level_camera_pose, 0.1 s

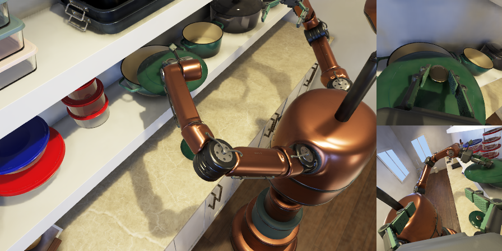R 373 600 1040, -46 39 -80, -84 12 54, 138. L -89 738 968, -31 48 82, 93 -1 36, 54. Camera 2357, -2 78 63, 100 2 0
R593650510454539420416512554138 L478684492469548582593499536054

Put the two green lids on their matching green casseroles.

R594650510454539420416511554138 L467683502462547580590500543045
